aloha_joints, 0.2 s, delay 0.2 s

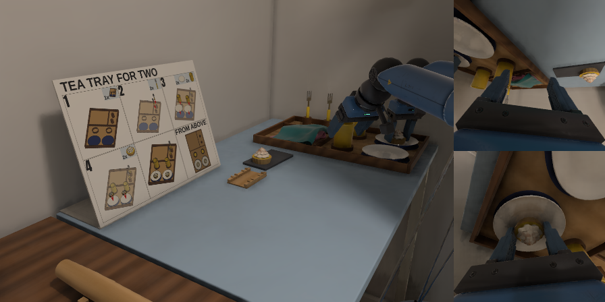R joints 7 -24 116 -6 -81 30, 320 -268 33, 16 -13 -98, 60 80 0, 54. L joints -33 -26 123 0 -56 0, 362 33 111, 54 -35 -77, 55 84 0, 74. Torso joints 742. Base. Camera -87 1016 411, 63 -70 -33, -74 -67 0
[-0.575, -0.461, 2.140, 0.001, -0.980, -0.005, 0.78, 0.120, -0.420, 2.018, -0.106, -1.421, 0.531, 0.57, 0.742, 0.000, 0.000, 0.000]

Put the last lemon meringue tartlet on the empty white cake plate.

[-0.575, -0.461, 2.140, 0.001, -0.980, -0.005, 0.78, 0.120, -0.420, 2.019, -0.106, -1.420, 0.531, 0.70, 0.742, 0.000, 0.000, 0.000]
